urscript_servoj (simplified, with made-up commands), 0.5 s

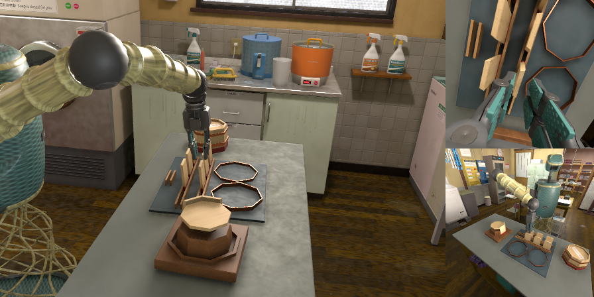R joints 129 40 51 113 -73 -68 -9, 698 -171 149, 11 -4 -99, 94 -33 11, 24. Torso joints 540. Camera 428 -1408 724, 25 88 -40, 97 -25 4
servoj([2.2548, 0.6964, 0.8903, 1.9753, -1.2772, -1.1909, -0.1587])
rq_move(200)
set_torso([0.540])

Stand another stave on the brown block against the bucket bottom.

servoj([2.2442, 0.6919, 0.8630, 1.9930, -1.3194, -1.1552, -0.1209])
